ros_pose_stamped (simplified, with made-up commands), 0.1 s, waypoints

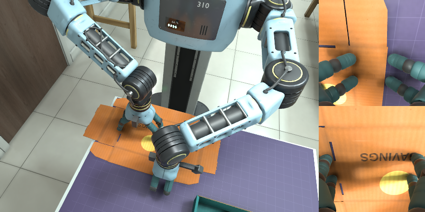R 419 -62 13, 0 0 -100, 1 100 0, 112, tips 19 -67 131, 19 66 131, -19 66 131, -19 -67 131. L 531 53 -2, -10 0 -100, 100 -1 -10, 39, tips 19 27 112, 19 -28 112, -19 -28 112, -19 28 112. Base. Camera 787 74 677, -58 -13 -81, -28 96 5
right_pose: {position: {x: 0.4188, y: -0.0620, z: 0.0131}, orientation: {x: 0.004, y: 1.000, z: 0.001, w: 0.001}}
right_gripper: {position: 0.1117}
right_thumb: {thumb_x: 0.0186, thumb_y: -0.0666, thumb_z: 0.1307}
right_index: {index_x: 0.0186, index_y: 0.0663, index_z: 0.1307}
right_middle: {middle_x: -0.0186, middle_y: 0.0663, middle_z: 0.1307}
right_ring: {ring_x: -0.0186, ring_y: -0.0668, ring_z: 0.1306}
left_pose: {position: {x: 0.5310, y: 0.0525, z: -0.0016}, orientation: {x: -0.709, y: -0.704, z: 0.035, w: 0.034}}
left_gripper: {position: 0.0391}
left_thumb: {thumb_x: 0.0186, thumb_y: 0.0275, thumb_z: 0.1118}
left_index: {index_x: 0.0186, index_y: -0.0278, index_z: 0.1121}
left_middle: {middle_x: -0.0186, middle_y: -0.0278, middle_z: 0.1121}
left_ring: {ring_x: -0.0186, ring_y: 0.0275, ring_z: 0.1118}
base: {forward: 0.0000, left: 0.0000, turn_left: 0.000}

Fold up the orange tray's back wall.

right_pose: {position: {x: 0.4187, y: -0.0624, z: 0.0049}, orientation: {x: 0.000, y: 1.000, z: 0.000, w: -0.001}}
right_thumb: {thumb_x: 0.0186, thumb_y: -0.0649, thumb_z: 0.1320}
right_index: {index_x: 0.0186, index_y: 0.0660, index_z: 0.1309}
right_middle: {middle_x: -0.0186, middle_y: 0.0660, middle_z: 0.1309}
right_ring: {ring_x: -0.0186, ring_y: -0.0628, ring_z: 0.1326}
left_pose: {position: {x: 0.5259, y: 0.0528, z: -0.0042}, orientation: {x: -0.709, y: -0.704, z: 0.037, w: 0.035}}
left_gripper: {position: 0.0389}
left_thumb: {thumb_x: 0.0186, thumb_y: 0.0282, thumb_z: 0.1120}
left_index: {index_x: 0.0186, index_y: -0.0274, index_z: 0.1124}
left_middle: {middle_x: -0.0186, middle_y: -0.0274, middle_z: 0.1124}
left_ring: {ring_x: -0.0186, ring_y: 0.0282, ring_z: 0.1124}
base: {forward: 0.0003, left: -0.0005, turn_left: -0.001}
